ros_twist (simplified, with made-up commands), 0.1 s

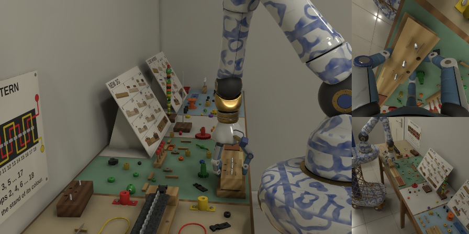R 304 -213 53, -1 -1 -100, 100 -1 -1, 59, tips 0 -48 147, 25 20 145, -25 21 145. Base. Camera 294 818 503, 15 -95 -27, -99 -15 -1

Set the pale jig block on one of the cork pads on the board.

twist: {linear: {x: 0.000, y: 0.000, z: 0.000}, angular: {x: 0.00, y: 0.00, z: 0.00}}
gripper: {position: 0.058}
thumb: {thumb_x: 0.000, thumb_y: -0.050, thumb_z: 0.005}
index: {index_x: 0.020, index_y: 0.026, index_z: 0.005}
middle: {middle_x: -0.020, middle_y: 0.026, middle_z: 0.005}
cmd_vel: {linear: {x: 0.000, y: 0.000}, angular: {z: 0.00}}
